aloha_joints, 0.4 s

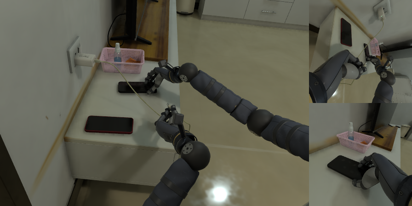R joints 58 26 -36 66 30 -56 59, 789 -237 383, 36 40 -84, 87 -48 14, 56, tips 18 13 125, 20 72 125, 4 95 125, -13 98 122, -27 92 108. L joints 44 9 -60 116 -7 -75 160, 539 -119 475, 53 -85 -2, -75 -47 46, 0, tips 25 -43 123, 21 -56 127, 4 -46 124, -11 -42 118, -27 -49 109. Torso joints 86. Camera 156 360 983, 55 -56 -62, -66 -74 9
[0.766, 0.149, -1.045, 2.028, -0.117, -1.310, 2.787, 0.00, 0.025, -0.043, 0.123, 0.021, -0.056, 0.127, 0.004, -0.046, 0.124, -0.011, -0.042, 0.118, -0.027, -0.049, 0.109, 1.018, 0.452, -0.630, 1.146, 0.531, -0.979, 1.028, 0.58, 0.018, 0.013, 0.125, 0.020, 0.072, 0.125, 0.004, 0.095, 0.125, -0.013, 0.098, 0.122, -0.027, 0.092, 0.108, 0.086]

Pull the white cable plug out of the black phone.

[0.765, 0.149, -1.044, 2.028, -0.116, -1.309, 2.787, 0.00, 0.024, -0.089, 0.088, 0.018, -0.021, 0.108, 0.006, -0.036, 0.117, -0.012, -0.041, 0.118, -0.027, -0.048, 0.109, 1.082, 0.343, -0.653, 1.004, 0.501, -0.948, 1.021, 0.50, 0.015, 0.015, 0.124, 0.021, 0.081, 0.126, 0.004, 0.082, 0.125, -0.013, 0.096, 0.121, -0.027, 0.091, 0.108, 0.086]
